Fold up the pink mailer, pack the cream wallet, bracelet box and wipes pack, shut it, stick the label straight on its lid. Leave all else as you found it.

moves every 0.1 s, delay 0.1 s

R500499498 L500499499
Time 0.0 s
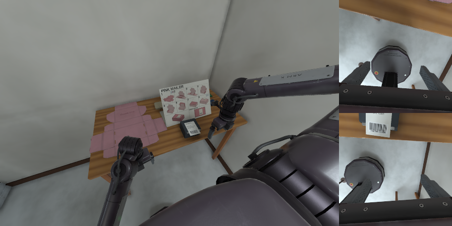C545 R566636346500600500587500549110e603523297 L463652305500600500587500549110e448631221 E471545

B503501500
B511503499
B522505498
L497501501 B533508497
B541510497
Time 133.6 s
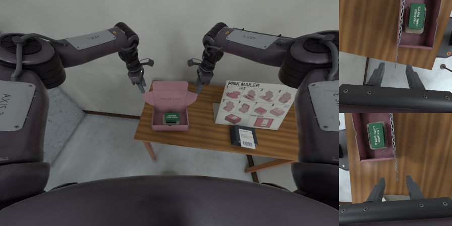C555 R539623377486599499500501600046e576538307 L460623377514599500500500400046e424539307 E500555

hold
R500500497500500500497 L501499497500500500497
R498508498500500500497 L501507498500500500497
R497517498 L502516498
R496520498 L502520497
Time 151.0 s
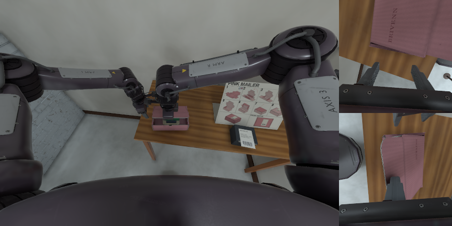C555 R497632338500597526499474597000e564536310 L464652357512599507507506400070e407546303 E500555

R501523486 L515521515496504497500e530520513
R500532482 L509522506500501497500e514522506
R500533483 L503517501e507517503
R500533486 L501512500e507510503
R501535488 L500511500
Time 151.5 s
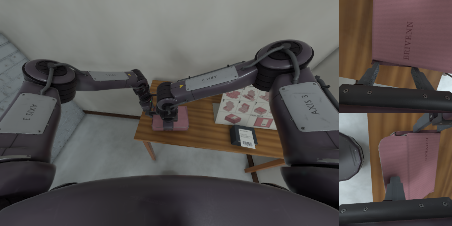C555 R497646331500597526499474597000e562543311 L469662363516599500500500400070e422553310 E500555

R501535491 L500511499500499500500
R501536494
R501526498 L500511499
R500511500
hold
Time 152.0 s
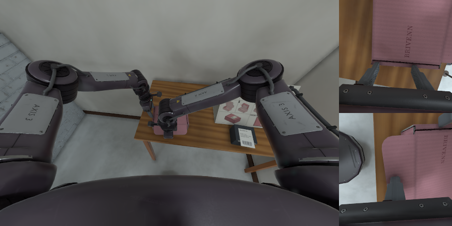C555 R497663328500597526499474597000e559555314 L469663365517599500500500400070e423554311 E500555

hold
R501507502
R501513504e496504500
R501513508e496505500
R501510511
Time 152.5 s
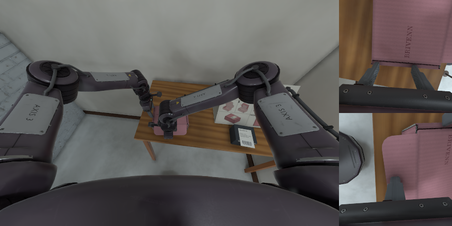C555 R497666330500597526499474597000e558556314 L469663365517599500500500400070e423554312 E500555

R501506512
R501501512
R500497512
R500492513
R499486513
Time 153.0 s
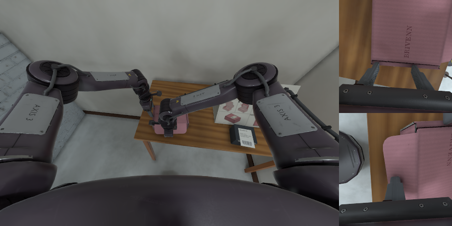C555 R497667333500597525499475597000e558557314 L469662366517599500502500400070e423554311 E500555

R500483512
R501482510
R501482506
R500488503
hold
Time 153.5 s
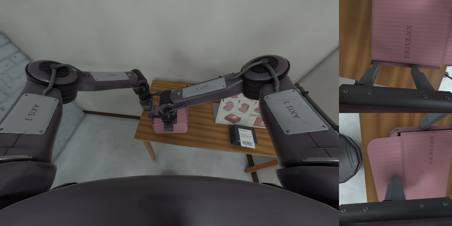C555 R497658337500597526499474597000e560552313 L469662365517599500502500400070e422554311 E500555

hold
hold
R500495494
R500491488e500494500
R501492485e500494500
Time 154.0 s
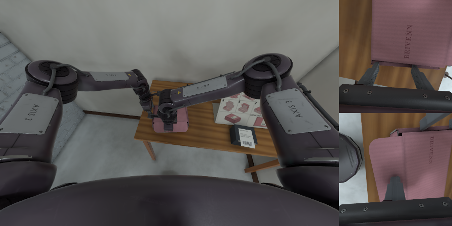C555 R497656335500597526499474597000e560551313 L469662365517599500502500400070e422554311 E500555

R501495484e500497500
R501497490e500498500
hold
hold
hold
hold
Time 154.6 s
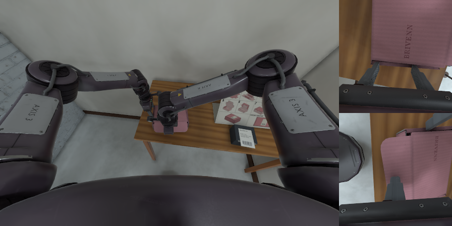C555 R497654330500597526499474597000e560549313 L469662365517599500502500400070e423554311 E500555

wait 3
R502503482
R503508467500499500500
R503516476
R502521493
R501516504
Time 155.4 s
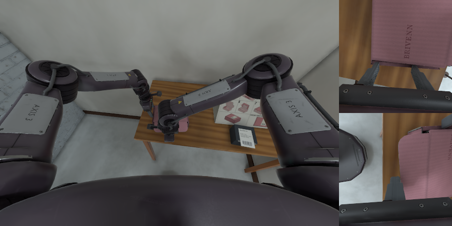C555 R498658321500597526498474597000e560552313 L469662365517599500502500400070e422554311 E500555

R500507510
R500509510
R500517508e497508501
R500519508e494508500
R500515510e497508500
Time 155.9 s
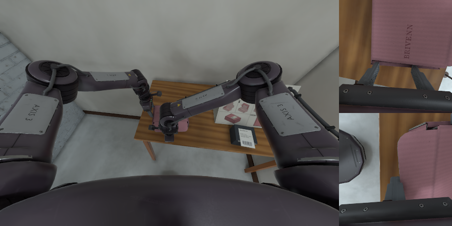C555 R498666325500597526498474597000e559556313 L469662365517599500502500400070e422554311 E500555

R500502513e500502500
R500490516e502492501
R500481520
R500476524
R500481524
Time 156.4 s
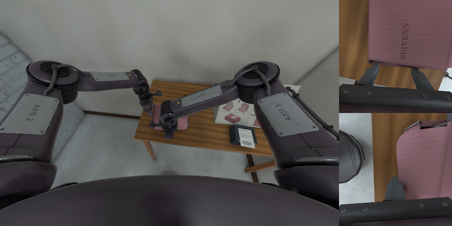C555 R498665331500597525498475597000e558555314 L469663366517599500502500400070e423554311 E500555

R500487523
R500495520
R500500518
R500502516
R500501514
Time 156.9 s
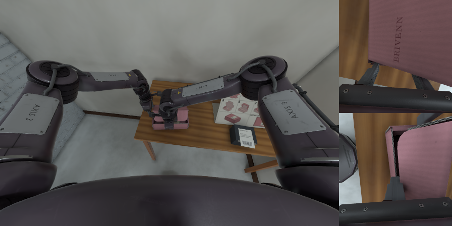C555 R498660341500597526498474597000e559553314 L469663365517599500502500400070e423554311 E500555

R500500509
R501498501
R501490484
R501481469e506485499
R501474465e506483499
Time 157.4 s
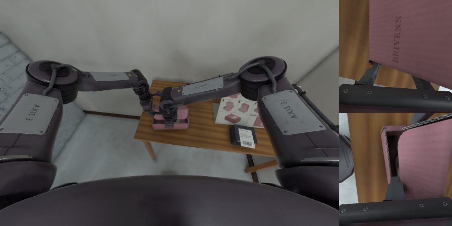C555 R498659342500597526498474597000e560552313 L470662365517599500502500400070e423554311 E500555

R501469468e508483498
R501462479e507480497
R501459491e507477496
R500465510e506480496
R500476525e504487497
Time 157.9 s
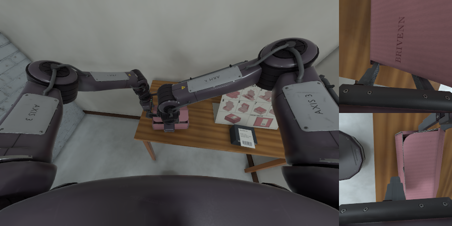C555 R498641329500596526498474596000e564541312 L469663365517599500502500400070e423554311 E500555

R500487520
hold
hold
hold
R500507506
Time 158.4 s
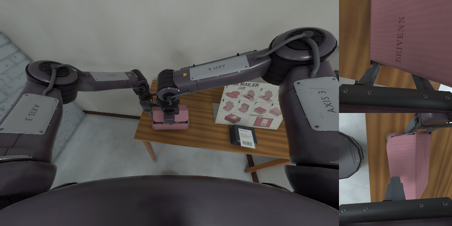C555 R498634335500597526498474597000e565537311 L469662365517599500502500400070e422554311 E500555

R500515511
R500517508
R501516503
R501517501
R501519500
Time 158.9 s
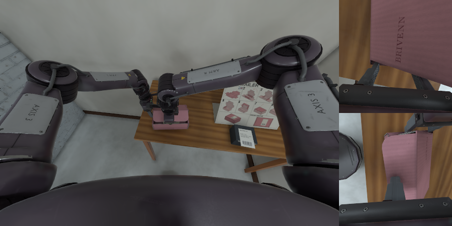C555 R498641339500597526498474597000e563541312 L469663365517599500502500400070e422554311 E500555

R500519501
R500518503
R500516505
R500515506e494506501
R500509505e497502500
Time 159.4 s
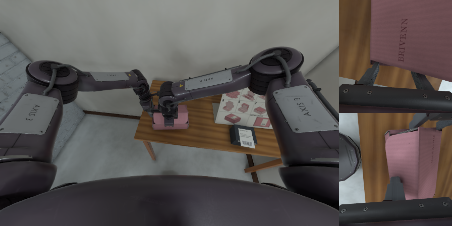C555 R498651340500597526498474597000e562548313 L469663365517599500502500400070e422554311 E500555

hold
hold
hold
R500499505
R500499509
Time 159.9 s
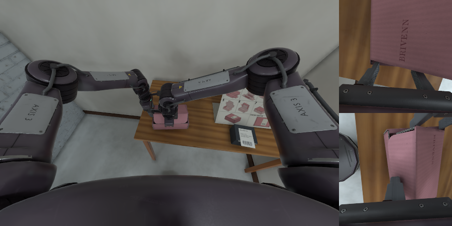C555 R498653341500597526498474597000e561548313 L469662365517599500502500400070e422554311 E500555

R500503509
R500508505
R500512501
R500514498
R500515497
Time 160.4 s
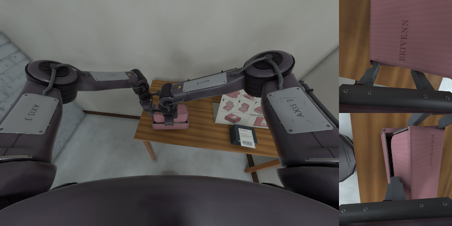C555 R498656343500597526498474597000e560550313 L469662365517599500502500400070e422554311 E500555

R500514496
R500509498
hold
hold
hold
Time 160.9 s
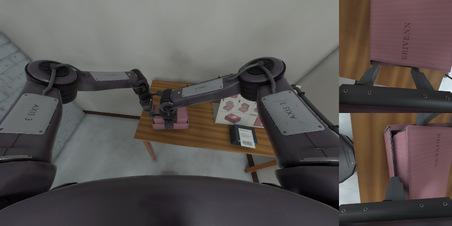C555 R498661341500597526498474597000e559553314 L469662365517599500502500400070e422554311 E500555

R501492490
R501483482
R500474488e505484499
R500470498e506479498
R501472509497500500500
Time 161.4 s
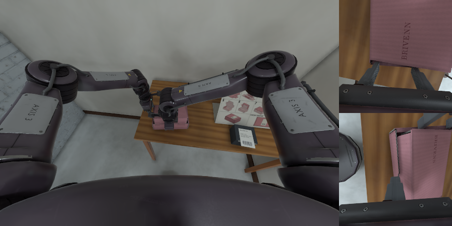C555 R498653337500596526498474596000e561550313 L469662365517599500502500400070e422554311 E500555

R503478516494500500500
R503486524492500500500
R503496527492500500500
R501512518494500500500
R500526507
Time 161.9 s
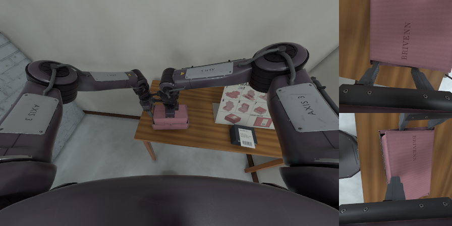C555 R499646348500599515499485599000e562545313 L469662365517599500502500400070e422554311 E500555

R501532499
R501531495e493515501
R501527496501500500500e493513501
R501522497
R501513499
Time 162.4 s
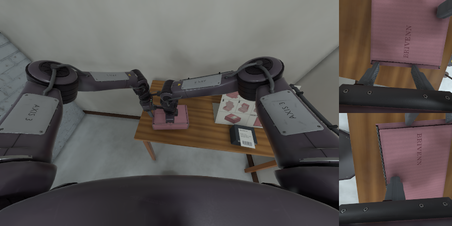C555 R499661347500599514498486599000e558553313 L469663365517599500502500400070e422554311 E500555

hold
R501502500
hold
hold
R502484500 L499496495
R507470499500499500536 L498481495500501502460
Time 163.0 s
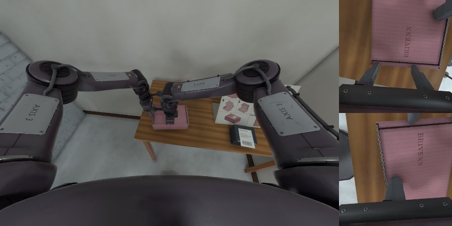C555 R499663346500599514498486599000e557555313 L469662365517599500502500400070e423554311 E500555

R523473496502498501500 L494468498501497502460
R542485491503496501500 L487463497500493502460
R550492490504495502500e550488488 L479464497499488504500
R551496491504495502500e549489484 L473466498499484505460
R550497492503495502500e548492480 L469468499499482506460
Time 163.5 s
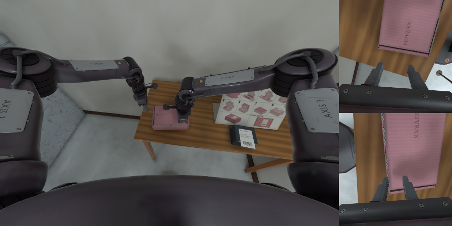C555 R517653343497598519492481598036e576546309 L462646363511599501515500401046e415545307 E500555

R549496493504495502500e552501474 L469471499499483505461
R550495492505494502500e554506467 L482482499499490503500
R550495491504493502500e549505463
R550495491504493502500e547509457
R550495490505494502500e544512451 L500500499500500500500
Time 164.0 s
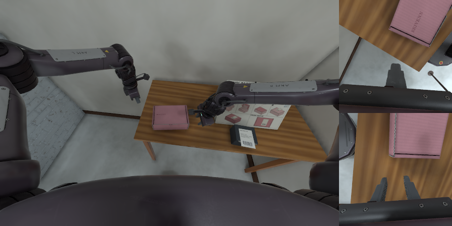C555 R544650339490596525482473595036e605545292 L452635363505600502534500406000e410538303 E500555

R549495489505495502500e539514446
R548494488504494502500e532512444
R549494488504494501500
R548495487504495501500
R548495487504495502500
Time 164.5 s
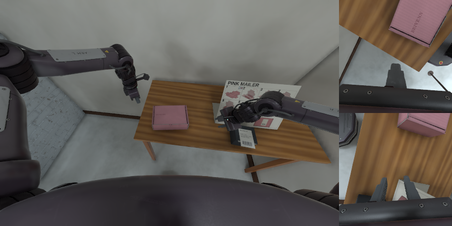C555 R572647334483593532473465589036e626552261 L451636363505600502534500406000e409538304 E500555

R544495488504495502500
R527497492
R508499496
hold
hold
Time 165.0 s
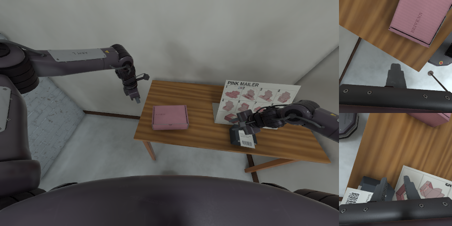C555 R587646330479591535469460586036e629556241 L451636364505600502534500406000e409539304 E500555

hold
hold
hold
R499498498
hold
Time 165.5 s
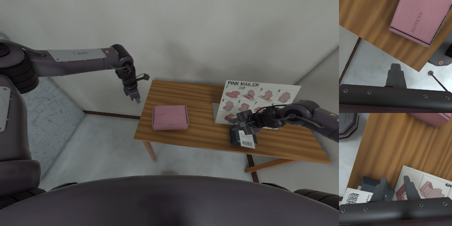C555 R587646330480592535469460586036e629556241 L451636364505600502534500406000e409539304 E500555

hold
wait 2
B500500496
B500498483
B501497466
B501496451
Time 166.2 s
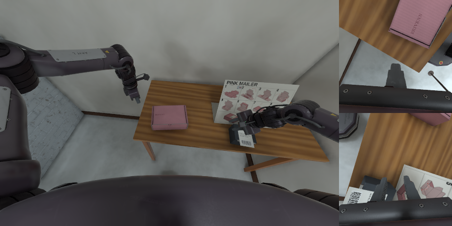C555 R587645330480592535469460586036e630556241 L452636364505600502534500406000e410539304 E500555

B501495441
B501493437
B501494438
B501495446
B501496457
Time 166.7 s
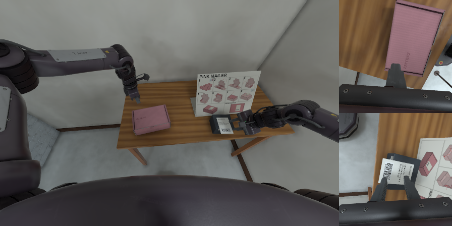C555 R587646329480592535469460586036e629556241 L451636363505600501534500406000e409539304 E500555

B500497473
hold
hold
R498499499
hold
